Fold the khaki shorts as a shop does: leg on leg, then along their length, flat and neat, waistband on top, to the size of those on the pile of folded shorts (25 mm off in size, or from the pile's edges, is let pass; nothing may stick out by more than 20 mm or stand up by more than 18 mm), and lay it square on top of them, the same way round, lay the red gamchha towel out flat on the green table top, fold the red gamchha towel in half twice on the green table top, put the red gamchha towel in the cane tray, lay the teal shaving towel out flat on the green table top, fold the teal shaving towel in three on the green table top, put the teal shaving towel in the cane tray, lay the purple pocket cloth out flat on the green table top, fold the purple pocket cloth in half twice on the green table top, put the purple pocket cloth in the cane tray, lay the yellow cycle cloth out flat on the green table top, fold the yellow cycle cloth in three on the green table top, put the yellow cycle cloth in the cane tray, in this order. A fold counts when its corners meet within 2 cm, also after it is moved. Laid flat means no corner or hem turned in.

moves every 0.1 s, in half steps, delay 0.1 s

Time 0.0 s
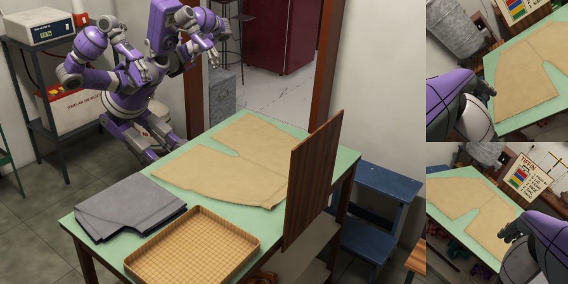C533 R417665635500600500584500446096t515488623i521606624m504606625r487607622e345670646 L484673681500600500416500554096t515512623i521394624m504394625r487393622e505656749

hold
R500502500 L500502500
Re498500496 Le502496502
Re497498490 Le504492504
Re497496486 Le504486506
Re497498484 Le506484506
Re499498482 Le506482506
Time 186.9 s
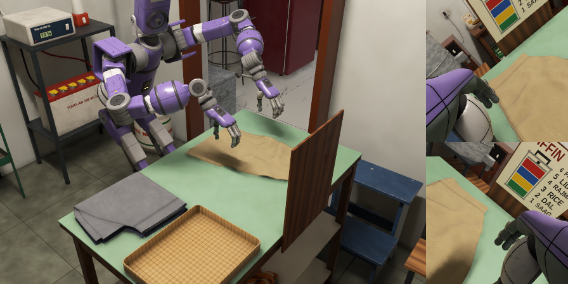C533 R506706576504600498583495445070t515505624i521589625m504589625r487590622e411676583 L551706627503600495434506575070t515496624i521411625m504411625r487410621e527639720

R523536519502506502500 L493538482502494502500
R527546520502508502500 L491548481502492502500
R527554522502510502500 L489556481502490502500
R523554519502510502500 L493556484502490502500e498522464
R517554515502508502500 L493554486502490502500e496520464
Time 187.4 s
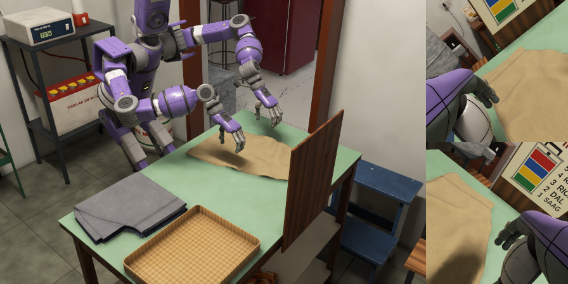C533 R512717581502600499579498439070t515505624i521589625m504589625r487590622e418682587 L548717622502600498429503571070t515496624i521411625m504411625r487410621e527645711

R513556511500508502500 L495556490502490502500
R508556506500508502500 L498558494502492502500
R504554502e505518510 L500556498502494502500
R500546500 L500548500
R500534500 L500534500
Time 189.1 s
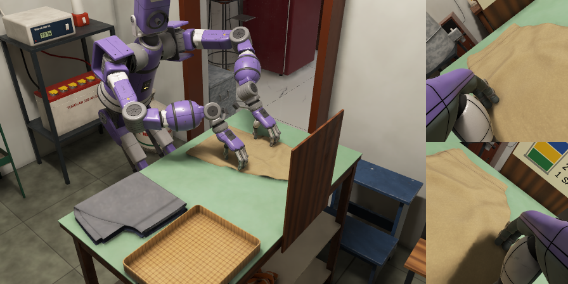C533 R515736583501600500576499435069t515505624i521589625m504589625r487589622e420689590 L548736620501600500425501566070t515496624i521411625m504411625r487411621e527655705

Rt500503500i500497500m500497500r500498500 Lt501496500i500504500m500503500r500503500
Rt500505500i500495500m500495500r500496500 Lt500494500i500506500m500505500r500505500
Ri500495500r500496500 Li500506500r500505500
Rt500505500i500494500m500495500r500495500 Lt500494500i500506500m500505500r500505500
Rt500505500i500495500m500495500r500495500 Lt500495500i500506500m500505500r500505500
Rt500505500i500495500m500495500r500495500 Lt500495500r500505500
Rt500506500i500495500m500495500r500495500 Lt500494500i500506500m500504500r500505500
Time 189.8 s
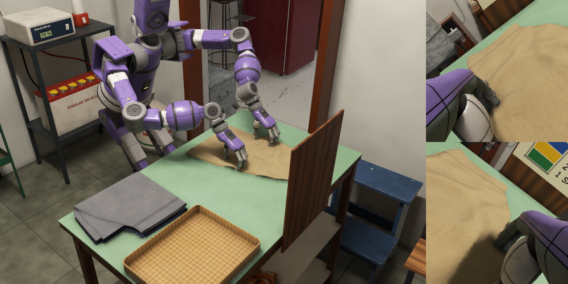C533 R515736583501600500576499435061t514507624i521583625m504582625r487582622e421689590 L548736620501600499425501566058t515491624i521417625m504418625r487419621e527655705

Ri500495500m500495500r500495500 Lm500504500r500505500
Rt501506500i500495500m500495500r500495500 Lt500495500i500505500m500504500r500505500
Rt501506500i500495500m500495500r500494500 Lt500495500i500505500m500504500r500505500
Ri500495500m500495500r500494500 Lm500504500r500505500
Rt501506500i500495500m500495500r500494500 Lt501495500i500505500m500504500r500505500
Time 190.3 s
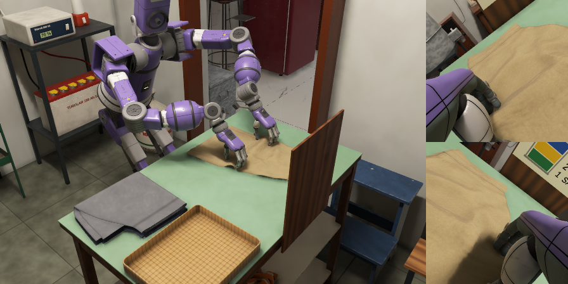C533 R515736583501600500576499435051t515511624i521579625m504576625r487574622e421689590 L547736620501600499425501566050t514487624i521422625m504422625r487426621e527655705

Ri500495500m500495500r500494500 Lt501495500m500504500r500505500
R500508498500502502500t500506500i500495500m500495500r500494500 Li500504500m500504501r500505500
Rt500506500i500495500m500495500r500494500 Lt500495500i500504500m500504501r500505500
Ri500495500m500495500r500494500 Lt500495500i500505500m500504500r500505500
R498508500t500506500i500495500m500495500r500494500 Lt500495500m500505500r500505500
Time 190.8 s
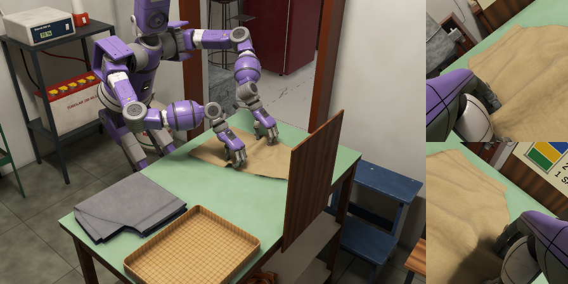C533 R515736583500600500575500434042t515515624i521573625m504570625r487565622e421689590 L548736620501600499425501566041t515483624i521426625m504427625r487433622e527655705

Rt500506500i500495500m500495500r500494500 Lt500495500i500505500m500505500r500505500
Rt500506500i500495500m500495500r500494500 Lt500495500i500505500m500505500r500505500
Rt501506500i500495500m500494500r500494499 Lt500494500m500505500r500505500
Rt501507500i500495500m500494500r500494499 Lt500494500i500505500m500505500r500505500
Rt501507500i500495500m500494500r500494500 Lt500494500i500505500m500505500r500506500
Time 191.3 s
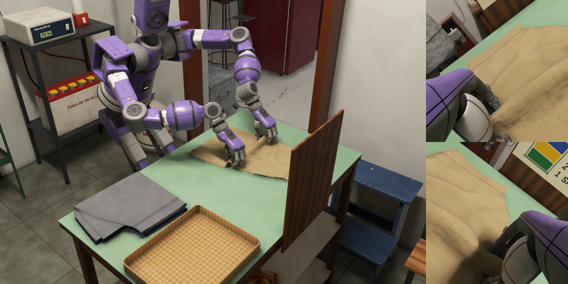C533 R515736583500600500575500434030t515519625i521566625m504563626r487556621e421689590 L547736620500600499425501566031t515478625i521432625m504433625r487440622e527655705

Rt500507500i500495500m500494500r500495500 Lt500493500i500505500m500505500r500506500
Rt500508500i500495500m500494500r500495500 Lt501493500i500505500m500505500r500506500
Rt500508500i500494500m500493499r500494500 Lt501492499i500505500m500505500r500506500
Rt500509499i500494500m500493499 Lt500492499i500505500m500505500r500506499
Rt500505499i500494500m500493499 Lt500492499i500505500m500505500r500507499
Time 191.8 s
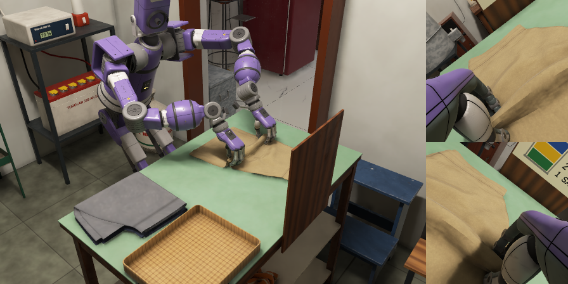C533 R515736583500600500575500434017t515525625i521559626m504555626r487548622e421689590 L547736620500600499425501566017t515471625i521439626m504440625r487448622e527655705

Ri500494499m500494499 Li500506500m500505500
Ri500493499m500493499 Lt500494500i500506500m500505500
Ri500493499 Lt500498500i500506500m500505500
Li500507499m500506499
Ri500494499m500498499 Lt500498499i500508499m500506500
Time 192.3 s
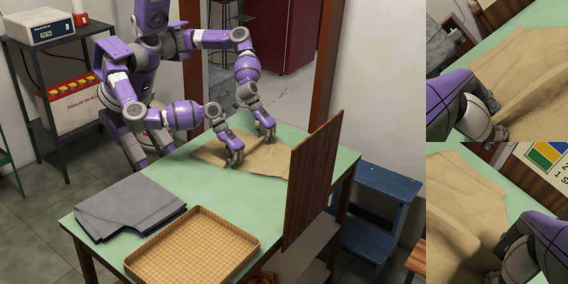C533 R515736583500600500575500434012t515525625i521553626m504550626r487547622e421689590 L548736620501600499425501566010t515470625i521445626m504446626r487452622e527655705

Rt500506499i500496499m500497499 Li500508498m500506499
Rt502519496i499491497m501494497 Li500502499m500506499
Rt503532490i498484493m501489495 Lt501481495i500509496m500504497
R498508498t504541483i498481490m502487493 Lt503468489i499515493m501507496r501501500
Rt504539483i498481490 Lt504459482i498521490m501510494
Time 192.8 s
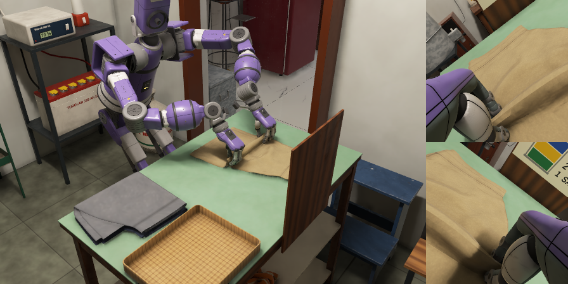C533 R515736583500600500575500434004t515528625i521547625m502548626r487547622e421689590 L548736620500600500425501566005t516469625i522449625m504449625r487452622e527655705

R500508498500500500500t504539483
Ri498480490
Lt504462482i497522490
R498510498t505538483m503488493 Lm503511495
Ri498479489
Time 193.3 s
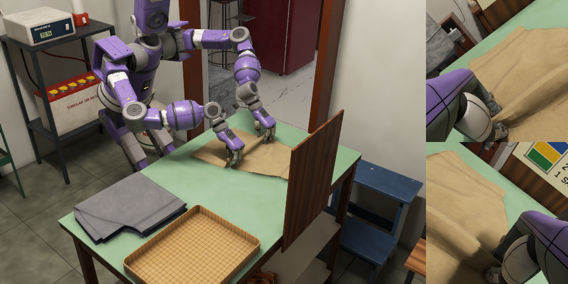C533 R515736583500600500575500434004t515530624i521549625m502548626r487547622e421689590 L547736620500600499425501566003t515467625i521449626m503450625r487451623e527655705

Lt505461482i498523489m502512494
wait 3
Lt505460481
Lm502512494
hold
hold
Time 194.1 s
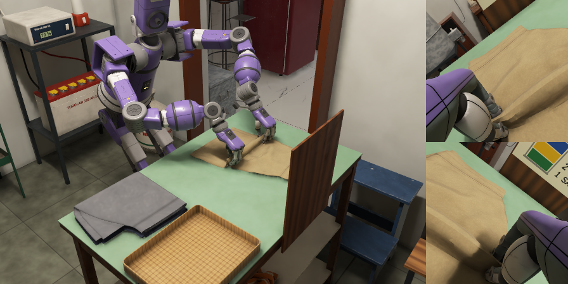C533 R515736583500600500575500434004t515530624i521549625m504549626r487547622e421689590 L547736620500600499425501566003t515468625i521450626m502450626r487451623e527655705

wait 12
R500502498500500500500 L500502504
R500492498 L500492504500500498500
R498478498498500498500 L502478502498500496500
R498464498496500494500 L502464500496500496500e501476510
R498458500496500494500 L500458502496500496500
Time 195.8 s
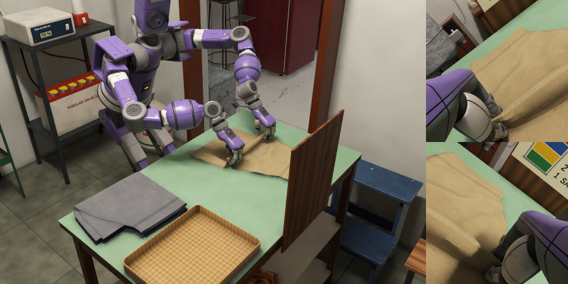C533 R515733583501600499575498434004t515531624i521549625m504549626r487547622e420688589 L548733620502600498425502566003t515468625i521450626m502451626r487451623e527652706

R500458498496500494500 L500458502496500494500
R500460498496500496500 L500460502498500494500
R500458498496500496500 L500458500496500494500
R498458500496500496500 L500458500496500496500
R498460500496500494500e495480490 L500458500496500496500e497476510
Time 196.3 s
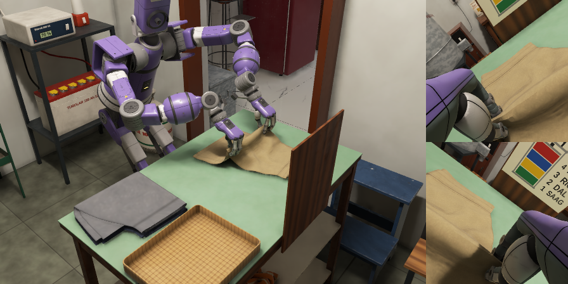C533 R515722583506600495575492435004t515531624i521549625m504549627r487547622e419684588 L548722620506600495425508566003t515468625i521450626m502450626r487451623e527647710

R500458500496500494500 L502458502496500496500e497474510
R500458500496500496500 L500460502496500496500
R500458500496500496500 L502458502496500494500
R498462498496500496500 L500462502
R498468498498500496500 L500468500498500496500
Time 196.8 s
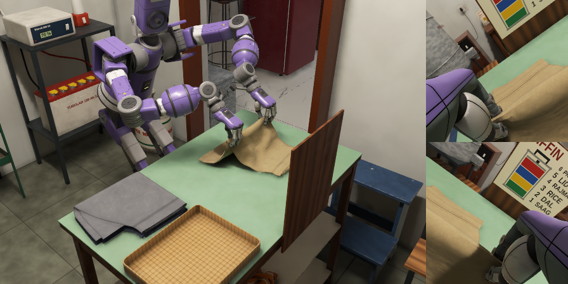C533 R515712583510599491575487435004t515531624i521549625m504550627r487547622e418680586 L548712620510599491426514565003t515468625i521450626m502450626r487451623e526642713

R498474498498500496500 L500476500
L502486500498500498500
R500496500
L500500502
hold
